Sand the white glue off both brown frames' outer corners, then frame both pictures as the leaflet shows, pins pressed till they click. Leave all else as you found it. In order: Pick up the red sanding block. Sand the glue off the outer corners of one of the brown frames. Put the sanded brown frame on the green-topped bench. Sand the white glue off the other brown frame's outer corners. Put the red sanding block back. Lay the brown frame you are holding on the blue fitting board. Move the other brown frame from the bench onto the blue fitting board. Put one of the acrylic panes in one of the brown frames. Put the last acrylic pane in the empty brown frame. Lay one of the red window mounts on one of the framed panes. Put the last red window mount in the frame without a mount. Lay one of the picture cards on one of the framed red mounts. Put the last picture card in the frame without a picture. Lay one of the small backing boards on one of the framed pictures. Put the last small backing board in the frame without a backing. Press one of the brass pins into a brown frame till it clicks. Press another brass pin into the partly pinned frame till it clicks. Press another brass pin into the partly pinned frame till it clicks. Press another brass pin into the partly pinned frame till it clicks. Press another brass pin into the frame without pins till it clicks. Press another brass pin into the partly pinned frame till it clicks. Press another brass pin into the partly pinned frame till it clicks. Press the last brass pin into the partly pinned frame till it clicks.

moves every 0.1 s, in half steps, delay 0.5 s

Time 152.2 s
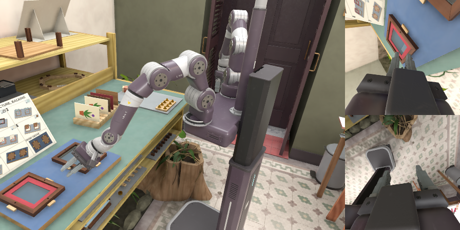C527 R588654652500600501558499582071e590538614 L410666450425564483565576495020e491577479

L520500635538484501500
L519500636537486503500
L520500637537486503500
L520500637537486503500
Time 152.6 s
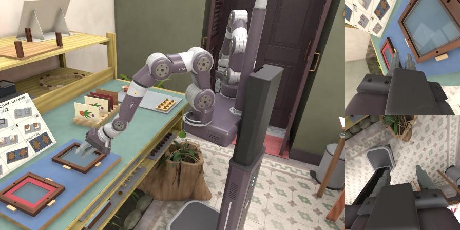C527 R588654652500600501558499582071e590538614 L414666480425566492563575522020e494572493

L519500636537486503500
L520500635537486503500
L520498635537486503500
L519498636537486503500
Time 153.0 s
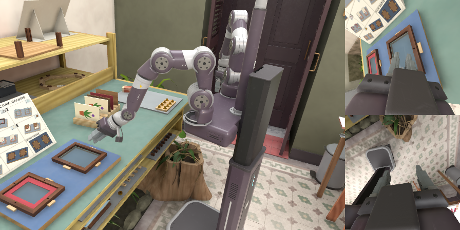C527 R588655652500600501558499582071e590538614 L418667509425566500558566549020e496569506

L517498637540484503500
L519500636540484503500
L517498634537486503500
L519498636537486503500
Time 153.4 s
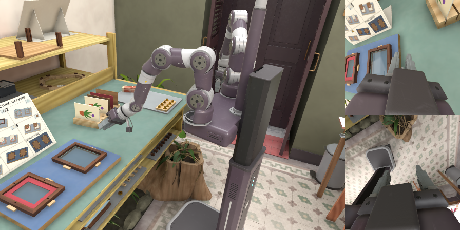C527 R588655652500600501558499582071e590538614 L422667538423563509549551571020e497570520

L519496636537486503500
L519496636534488502500
L519498633527490503500
L512502620520494503500
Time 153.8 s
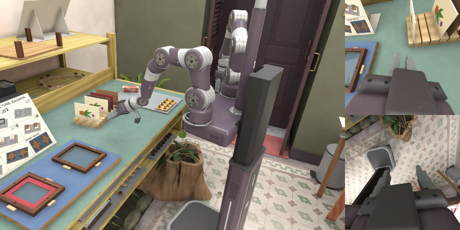C527 R588655652500600501558500582071e590538614 L426667568420558516539529588020e500574535

L500504604511498502500
L492506573
L485508541
L486504518503502500500
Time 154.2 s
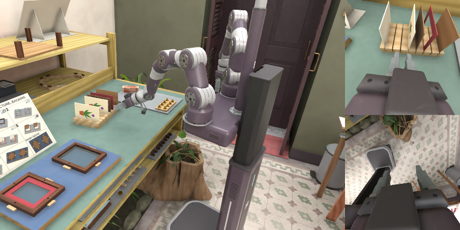C527 R588655652500600500558500582071e590538614 L430667597417552521528507596020e503580551

hold
hold
hold
hold
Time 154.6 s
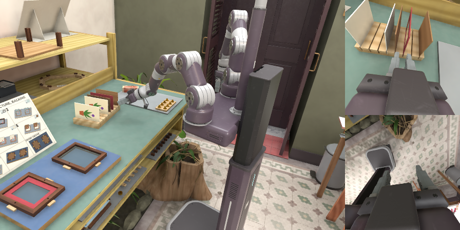C527 R588655652500600500557500582071e590538614 L429668616416550522526501597020e503589563

L499500498
L498500497
hold
hold
hold
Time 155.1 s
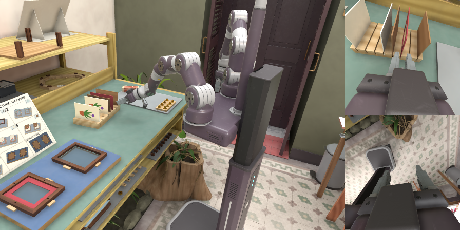C527 R588655652500600500558500582071e590538614 L428669618416550523527500596020e502591564

L487502500
L474506505
L459510508502498499500
L451512511
